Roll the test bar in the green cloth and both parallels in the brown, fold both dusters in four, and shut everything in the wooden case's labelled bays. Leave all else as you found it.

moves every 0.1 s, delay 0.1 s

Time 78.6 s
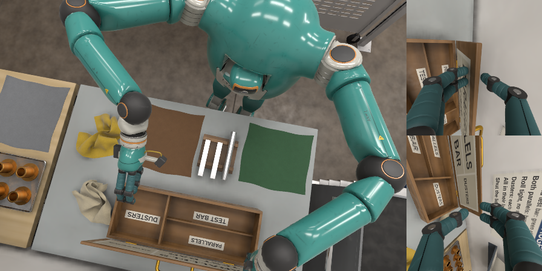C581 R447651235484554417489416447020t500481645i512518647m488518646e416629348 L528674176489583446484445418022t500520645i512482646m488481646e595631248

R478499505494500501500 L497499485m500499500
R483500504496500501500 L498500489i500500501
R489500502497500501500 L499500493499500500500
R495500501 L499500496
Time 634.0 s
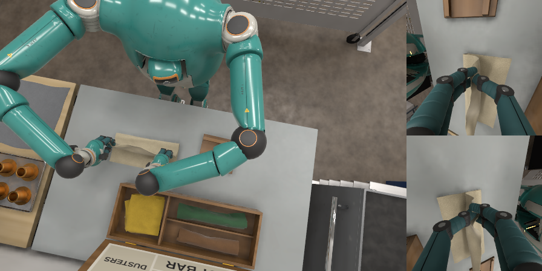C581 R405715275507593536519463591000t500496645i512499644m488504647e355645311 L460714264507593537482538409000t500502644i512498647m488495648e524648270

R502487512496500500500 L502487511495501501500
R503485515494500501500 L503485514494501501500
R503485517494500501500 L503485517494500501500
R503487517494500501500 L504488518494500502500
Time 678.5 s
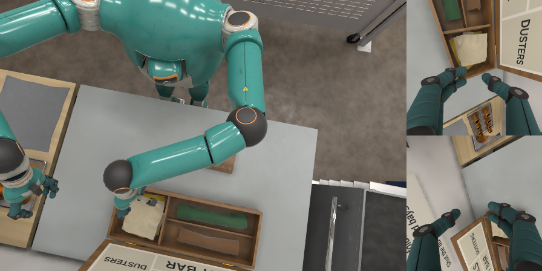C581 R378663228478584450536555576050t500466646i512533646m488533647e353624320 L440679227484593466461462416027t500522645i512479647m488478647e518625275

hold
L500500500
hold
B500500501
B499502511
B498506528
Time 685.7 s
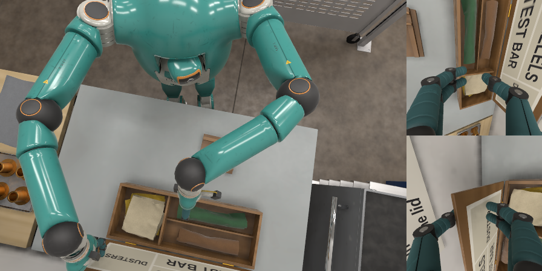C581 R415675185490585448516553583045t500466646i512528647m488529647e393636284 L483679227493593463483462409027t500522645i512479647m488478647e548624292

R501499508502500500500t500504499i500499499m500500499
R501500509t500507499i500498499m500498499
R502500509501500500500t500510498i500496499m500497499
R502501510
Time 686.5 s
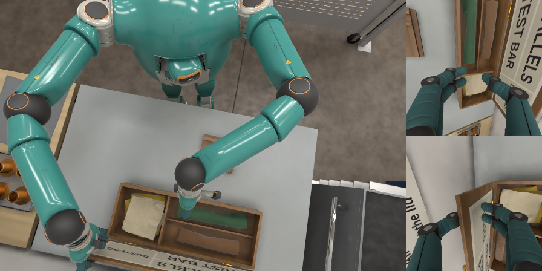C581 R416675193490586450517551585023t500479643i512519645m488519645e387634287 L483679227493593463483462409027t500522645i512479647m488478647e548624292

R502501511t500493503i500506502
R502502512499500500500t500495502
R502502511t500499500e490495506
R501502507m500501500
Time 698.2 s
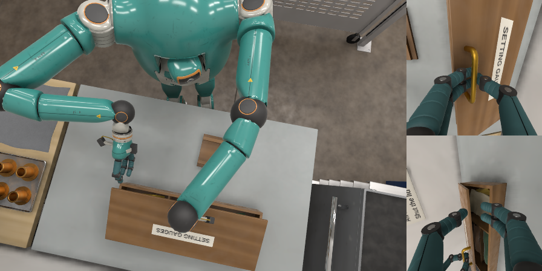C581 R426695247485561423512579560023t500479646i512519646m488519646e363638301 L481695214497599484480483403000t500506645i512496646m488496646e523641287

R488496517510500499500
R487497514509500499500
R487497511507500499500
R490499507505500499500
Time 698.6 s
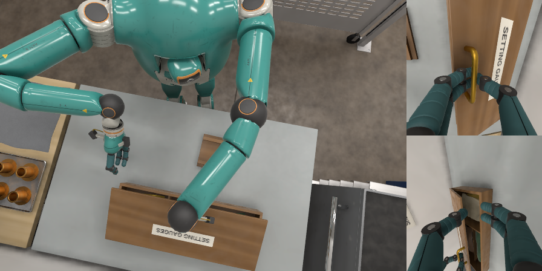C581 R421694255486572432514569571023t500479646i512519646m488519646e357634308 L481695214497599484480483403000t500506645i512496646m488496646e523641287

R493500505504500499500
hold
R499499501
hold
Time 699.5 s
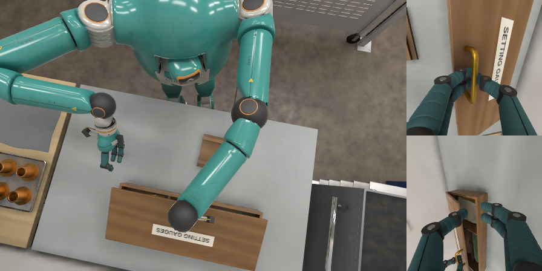C581 R418694257487576436515565575023t500479646i512519646m488519646e354633312 L481696215497599484480483403000t500506645i512496646m488496646e524640287

L502505505501500499500
L502506505502500499500
L501506505
L501506505501500500500
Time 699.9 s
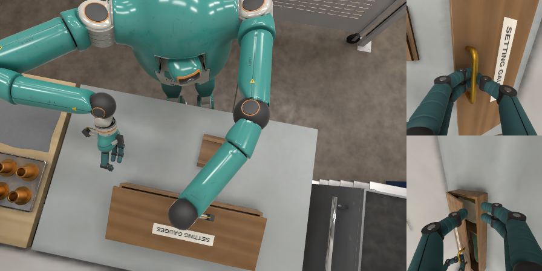C581 R418694257487576436515565575023t500479646i512519646m488519646e354633312 L481698216497599485480485403000t500506645i512496646m488497646e525641286

L501505505501500500500
L501505504502499500500
L501505504
L501505504501500500500
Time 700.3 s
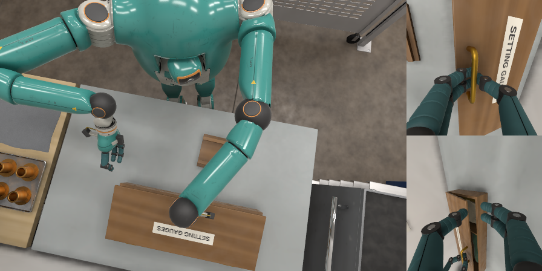C581 R418694257487576436515565575023t500479646i512519646m488519646e354633312 L481701217497599487481486403000t500506645i512497646m488497646e526643286

L501505503
L501505503501500499500
L501504503501500499500
L501504503501500500500
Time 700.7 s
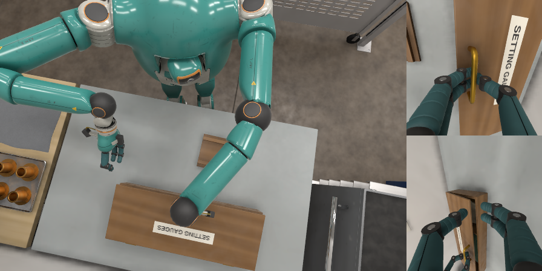C581 R418694257487576436515565575023t500479646i512519646m488519646e354633312 L482704218498599488481488403000t500506645i512497646m488497646e526644286

L501504503501500500500t500490495i500506498m500506497
L501503503
L501502502501500500500
L501502502
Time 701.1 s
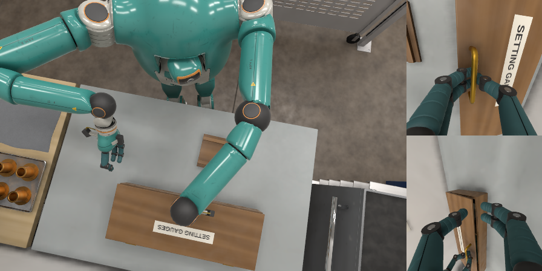C581 R418694257487576436515565575023t500479646i512519646m488519646e354633312 L482706219498599489480489403000t500506645i512497646m488497646e527645286

L501502502
L501502502
L501501502
L501501502501500499500
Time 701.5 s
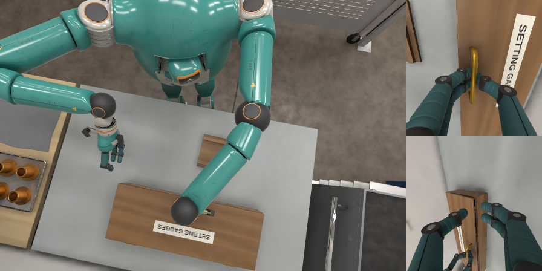C581 R418694257487576436515565575023t500479646i512519646m488519646e354633312 L482707219498599490480490402000t500505645i512497646m488497646e527645286

L501501502
L500502502
hold
L501501502
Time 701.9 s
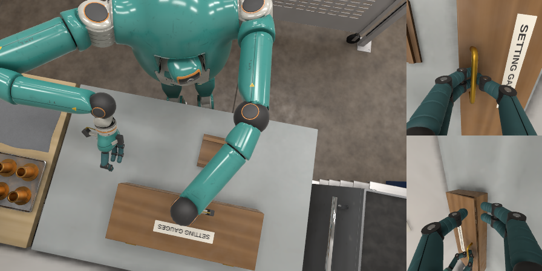C581 R418694257487576436515565575023t500479646i512519646m488519646e354633312 L482708220499600491480490402000t500505645i512497646m488497646e526646286

L501501502
hold
L501501501501500500500
L501501501
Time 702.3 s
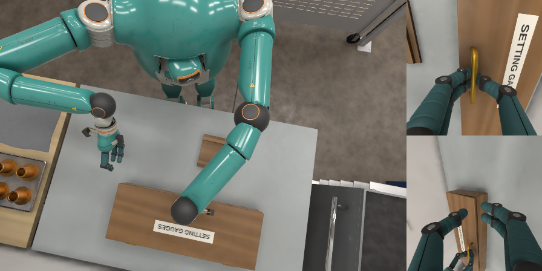C581 R418694257487576436515565575023t500479646i512519646m488519646e354633312 L482708220499600491480490402000t500505645i512497646m488497646e526646286

L500501502i500507496m500506497
L500501502
hold
Li500507497m500507497
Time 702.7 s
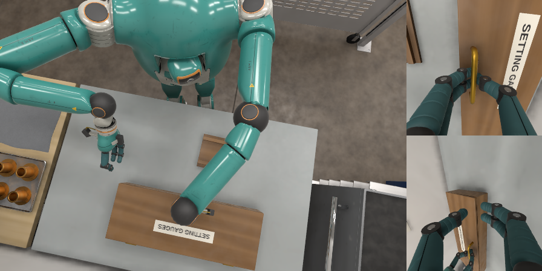C581 R418694257487576436515565575023t500479646i512519646m488519646e354633312 L482709220499600491480491402000t500505644i512498646m488497646e526647286

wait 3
L501500501
L500501501
L500501501
L500501501
hold
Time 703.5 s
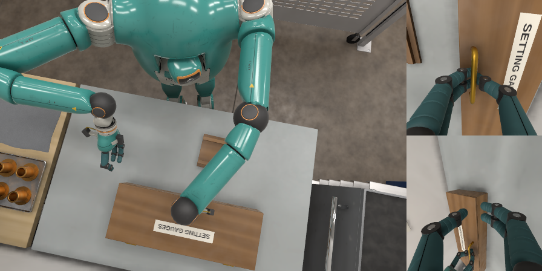C581 R418694257487576436515565575023t500479646i512519646m488519646e354633312 L482710220499600491480491402000t500505644i512498646m488497646e526647286

L500500501
hold
L500500500
hold
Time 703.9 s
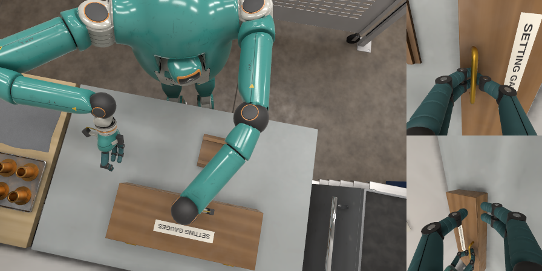C581 R418694257487576436515565575023t500479646i512519646m488519646e354633312 L482710220499600491480491402000t500505644i512498646m488497646e526647286

hold
L501500500
hold
L500500501t500492496
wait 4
L500499500500500501500t500497499i500501499m500501499
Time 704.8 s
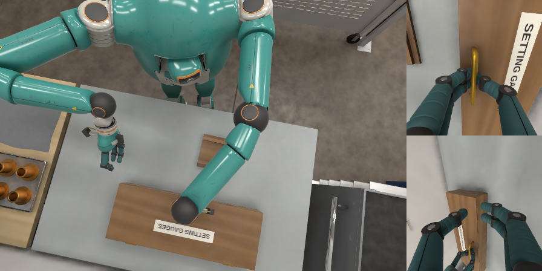C581 R418694257487576436515565575023t500479646i512519646m488519646e354633312 L482710220499600491480491402000t500505644i512498646m488498646e526647286

L500499499t500502501i500497501m500497501
Lt500510501i500489501m500489501
Lt500517500i500482500m500486500
Lt500514500m500485500
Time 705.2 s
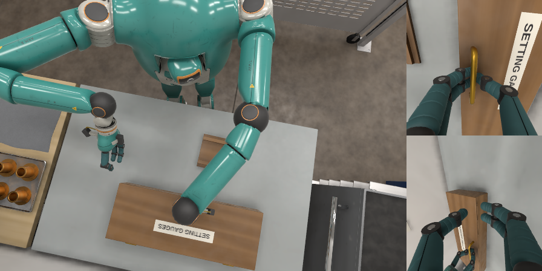C581 R418694257487576436515565575023t500479646i512519646m488519646e354633312 L482710220498600492480491402002t500511645i512492647m488492646e526647286

L500500500i500490500
hold
hold
hold
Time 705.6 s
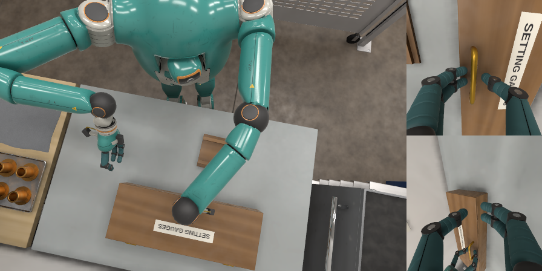C581 R418694257487576436515565575023t500479646i512519646m488519646e354633312 L482710220498600491480491402025t500522645i512479646m488480646e526647286

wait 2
Rt500492500i500509500m500509500 L500496500t500509500i500491500m500491500
R500500500501500500500t500483500i500517500m500517500 L500491500t500517500i500483500m500483500
R500499500502500500500t500476500i500524500m500524500 L500486500t500524500i500476500m500476500
R500499500502500500500t500474500i500526500m500527500 L500483501t500526500i500473500m500473500
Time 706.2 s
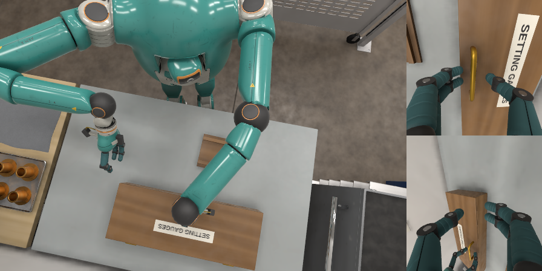C581 R418694257487577437515564575045t500468646i512530647m488530647e354633312 L482708220498600491480491402048t500533645i512468647m488469647e526646286

R499499500502500500500t500477500i500527500m500528500 L500482502t500528500i500473500m500472500
R499499501502500499500t500473499i500523500m500523500 L500482502t500527500i500473500m500473500
R500498501502500499500t500478500i500518500m500517500 L501482502499499500500t500520500i500484500m500484500
R500498501503500500500t500487500i500513500m500512500 L503483504498499500500t500510500i500488499m500489499
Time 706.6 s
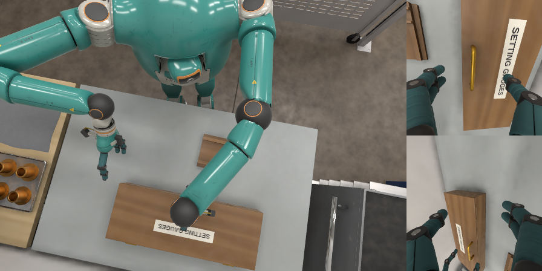C581 R417693257488579440516562577109t500436646i512562647m488562647e354632313 L482700221498600491481491402116t500568646i512434647m488434647e527642286

R500498502503500500500t500494499i500509499m500509499 L506483506498500500500t500504499
R499498503502500500500t500496499 L509484508498500500500
R499499503502500499500t500498500 L509487509498500500500
R499499503503500499500 L509489509498500501500
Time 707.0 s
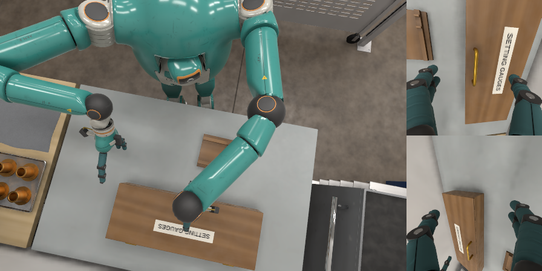C581 R417693258488581442516559579126t500425645i512572647m488573647e354632313 L485693223498599488481487403126t500574645i512427646m488428647e533637287

R499499503t500501500 L510492509
R499499502502500500500 L510495509499500500500
R499499502 L510497510499500500500
R499499502501500500500 L511497511499500500500
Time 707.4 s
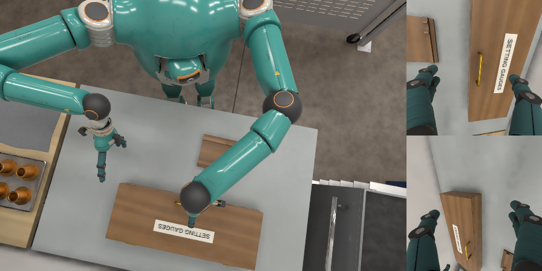C581 R417692259489583445516556581126t500426646i512573646m488573646e353631314 L489690227497599485481485403126t500574645i512427646m488427647e542633288

R499499502502500500500 L512496511499500501500
R500499502 L512497511
R500499502501500500500 L512498512499500500500
R499500502502500499500 L513498512
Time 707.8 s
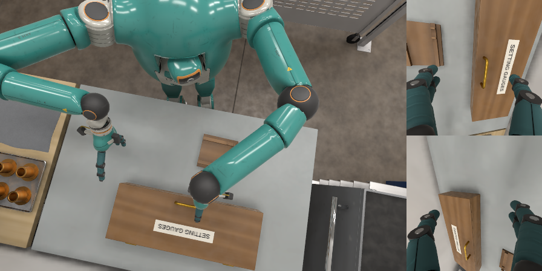C581 R417692260489584447516554582126t500426645i512573646m488573646e353631315 L494689232497599483481483403126t500574645i512427646m488427647e551631291

R499499502 L514497513499500500500
R499499502502500500500 L514498514499500501500
L515499514
R500500501501500500500 L515499514499500500500
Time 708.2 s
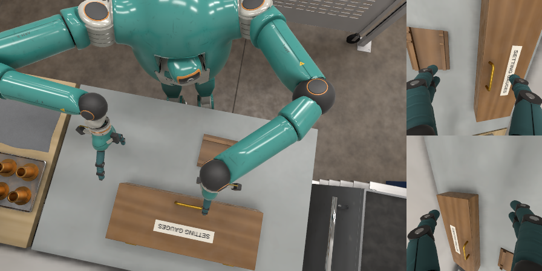C581 R416692261490585449517552584126t500426645i512573646m488573646e352630316 L499688237496598481481481404126t500574645i512427646m488427647e560629294

R500500502501500500500 L514499513
R499500502501500500500 L512499511
R499500501501500500500 L508500508500500500500
L505500505e507496505
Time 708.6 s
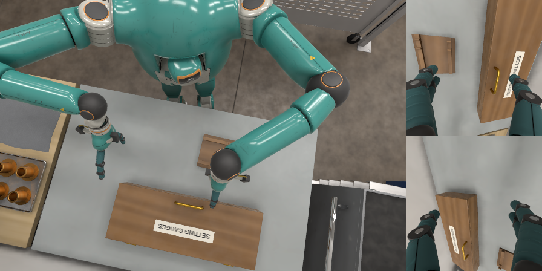C581 R416692262490586450516551585126t500426645i512573646m488573646e352630316 L506687243496598480481480404126t500574645i512427646m488427647e568628298

L503500503e503496503
hold
hold
hold
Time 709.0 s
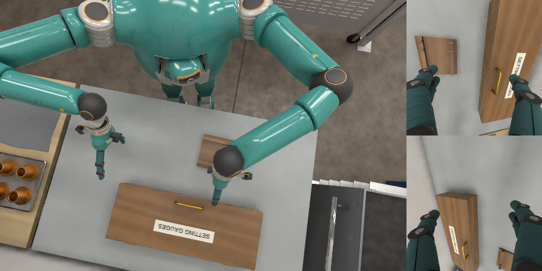C581 R416692262490586451516550585126t500426645i512573646m488573646e352630316 L507687244496598480481479404126t500574645i512427646m488427647e569627299

hold
hold
hold
hold
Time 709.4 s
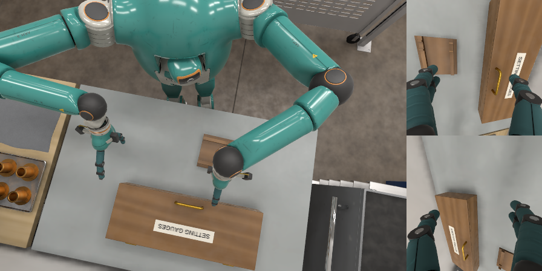C581 R416692262490586451516550585126t500426645i512573646m488573646e352630316 L507687244496598480481480404126t500574645i512427646m488427647e569627299

hold
hold
hold
hold
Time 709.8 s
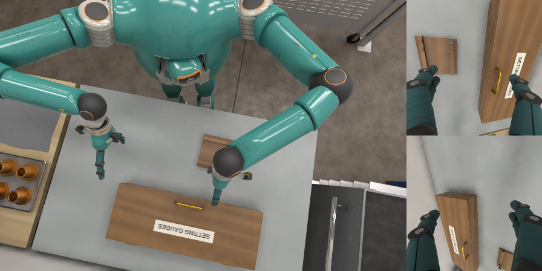C581 R416692262490586451516550585126t500426645i512573646m488573646e352630316 L507687244496598480481480404126t500574645i512427646m488427647e569627299

done
